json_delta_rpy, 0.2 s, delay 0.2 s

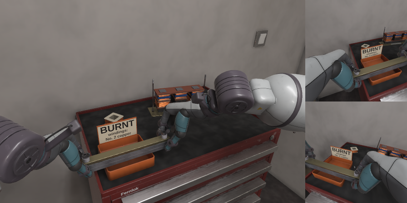R 730 123 55, -7 42 -90, 98 20 2, 9, tips 22 38 153, 23 80 155, 9 55 79. L 686 358 55, 11 -41 -90, -98 -19 -3, 10, tips 22 -37 153, 24 -79 155, 8 -56 79. Camera 235 292 455, 86 -23 -45, -25 -97 0

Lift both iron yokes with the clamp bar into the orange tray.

{"right": {"position": {"x": -0.3, "y": 0.4, "z": -0.3}, "grip": 0.00}, "left": {"position": {"x": 0.4, "y": -0.2, "z": -0.2}, "grip": 0.00}}
